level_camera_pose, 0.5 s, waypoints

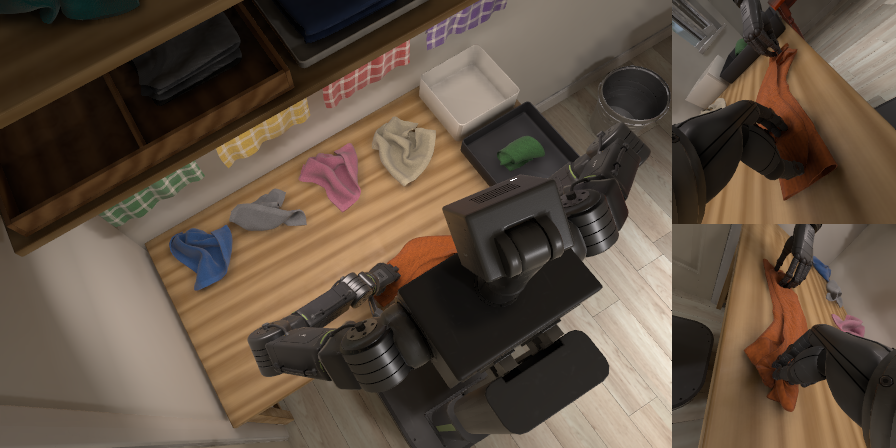R 239 1460 487, 0 100 0, -100 0 2, 0, tips 12 34 105, 19 43 106, 1 41 106, -11 38 102, -24 40 92. L 0 1471 387, 0 100 0, -74 0 -67, 49, tips 12 -9 105, 18 -72 105, 3 -70 105, -11 -66 103, -23 -70 92. Base. Camera 2288, -9 93 36, 100 10 0
R560865372500600500400500502000t500500500i500500500m500500500r500500500l500500500 L500868347500600500426500433049t500500500i500500500m500500500r500500500l500500500 B500500500

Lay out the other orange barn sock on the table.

R559863372512599500401512501000t506537479i496478489m503491495r500501500 L499868346500600500426500433042t500492499i500504500m501498500r500499499l500501500
